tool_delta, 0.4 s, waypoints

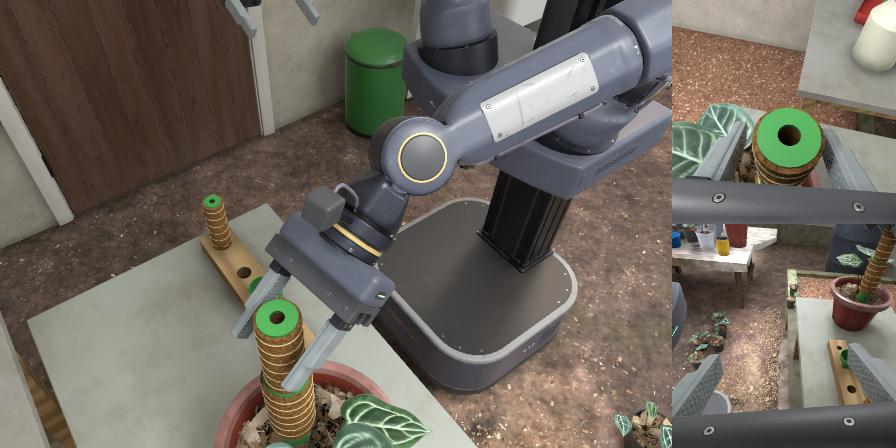R -89 465 841, 51 38 -77, -78 -17 -60, 110. L -63 471 256, -58 59 -56, -69 0 72, 64. Camera 814, 0 75 66, 100 0 0

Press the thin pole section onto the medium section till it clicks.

R500500500500500500500 L480501470500500500500
